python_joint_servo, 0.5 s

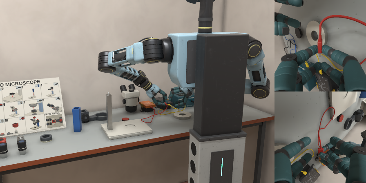R joints 14 36 -52 127 34 -58 -14, 369 25 129, 32 64 -70, 10 71 70, 34, tips 19 -25 131, 19 25 131, -19 25 131, -19 -26 131. L joints 72 46 -102 94 119 -38 -72, 453 56 101, -2 -70 -72, 10 71 -70, 2, tips 19 8 131, 19 -10 131, -19 -3 129, -19 7 129. Torso joints 749. Base. Camera -1159 584 607, 94 -21 -25, -22 -97 -1
right.servo_j([0.252, 0.621, -0.913, 2.215, 0.601, -1.010, -0.244])
right.gripper.move(0.034)
right.move_thumb(0.019, -0.025, 0.131)
right.move_index(0.019, 0.025, 0.131)
right.move_middle(-0.019, 0.025, 0.131)
right.move_ring(-0.019, -0.026, 0.131)
left.servo_j([1.257, 0.800, -1.779, 1.647, 2.081, -0.670, -1.258])
left.gripper.move(0.002)
left.move_thumb(0.019, 0.008, 0.131)
left.move_index(0.019, -0.010, 0.131)
left.move_middle(-0.019, -0.003, 0.129)
left.move_ring(-0.019, 0.007, 0.129)
torso.move(0.749)
base.move(0.000, 0.000, 0.000)

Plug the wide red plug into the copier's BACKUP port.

right.servo_j([0.254, 0.582, -0.934, 2.154, 0.592, -0.970, -0.265])
right.gripper.move(0.035)
right.move_index(0.019, 0.026, 0.131)
right.move_middle(-0.019, 0.026, 0.131)
left.servo_j([1.249, 0.801, -1.773, 1.648, 2.088, -0.668, -1.266])
left.gripper.move(0.000)
left.move_thumb(0.019, -0.008, 0.123)
left.move_index(0.019, 0.016, 0.118)
left.move_middle(-0.019, 0.013, 0.119)
left.move_ring(-0.019, -0.010, 0.120)
